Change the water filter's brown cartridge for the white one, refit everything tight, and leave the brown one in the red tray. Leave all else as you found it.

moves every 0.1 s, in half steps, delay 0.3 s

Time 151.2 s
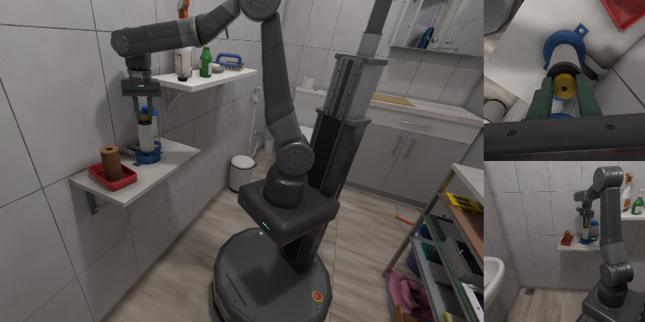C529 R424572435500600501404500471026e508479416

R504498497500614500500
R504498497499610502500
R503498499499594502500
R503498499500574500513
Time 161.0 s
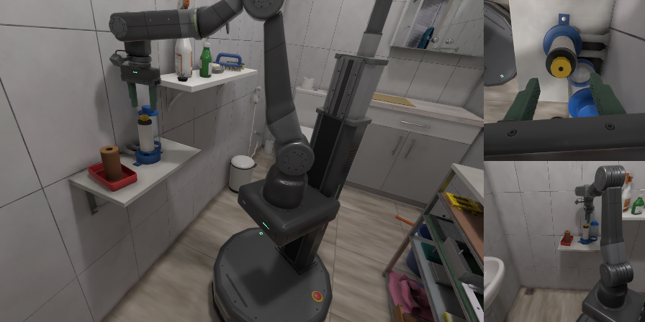C529 R424563438500600500401500516060e510479417

R496498531502406501500
R493500541500412500500
R489504548500424500500
R490508551500438500500
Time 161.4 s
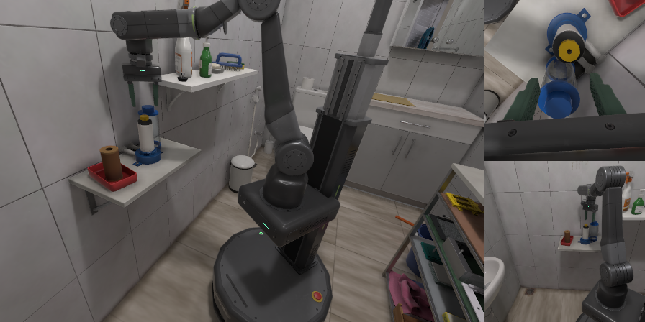C529 R422563444500600500416500446060e509479419

R493506541500456500500
R497504528502474501500
R500500513502488501500
hold
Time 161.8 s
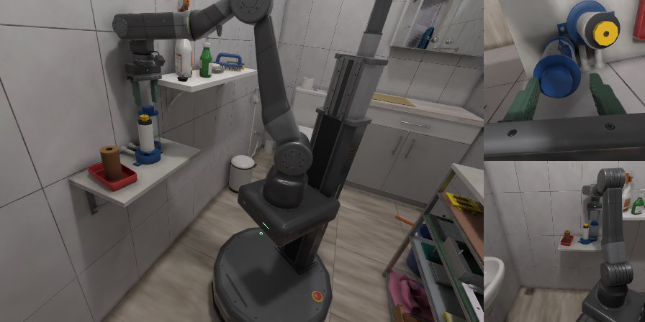C529 R420564454500600499454499411060e505481423

hold
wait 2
R501502498
R501508498
R501516498
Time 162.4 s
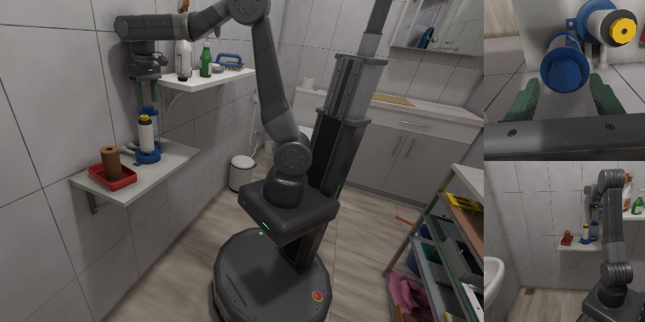C529 R420564457500600500461500408060e503482424

R501522498
R502524501
R502524501
R502516501
